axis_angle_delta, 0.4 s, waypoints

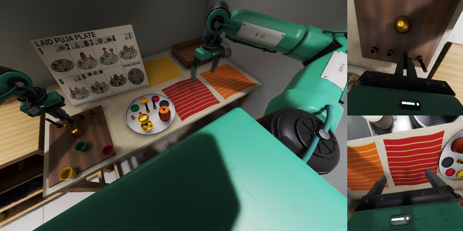R 430 -399 907, 0 0 -100, 0 100 0, 110. L 608 236 815, 0 0 -100, 1 100 0, 9. Base. Head -32 57. Camera 114 -38 1259, 46 -29 -84, -53 -85 0

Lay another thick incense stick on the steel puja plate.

right position: 0.0 0.0 0.0
left position: -0.4 -1.8 4.0; gripper: 0.7
base: 0.0 0.0 0.0
